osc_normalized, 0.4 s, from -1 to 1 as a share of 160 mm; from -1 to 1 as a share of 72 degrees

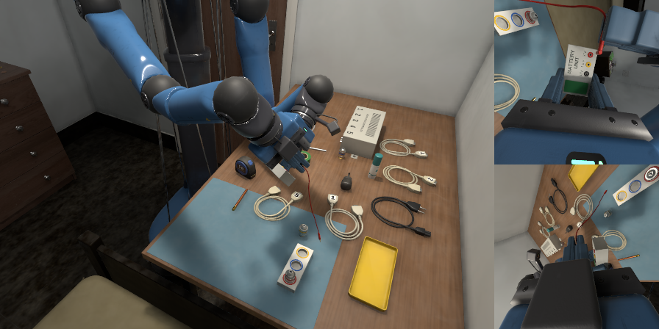R 587 261 287, -14 62 -78, 32 -71 -62, 4. L 529 225 237, 62 -56 -55, 14 -61 78, 44. Base. Camera 1064 88 692, -77 9 -64, 12 99 0

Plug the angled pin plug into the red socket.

[0.002, 0.001, -0.001, 0.000, 0.000, 0.000, 1.00, -0.003, -0.006, 0.004, 0.000, 0.000, 0.000, 0.28, 0.000, 0.000, 0.000]
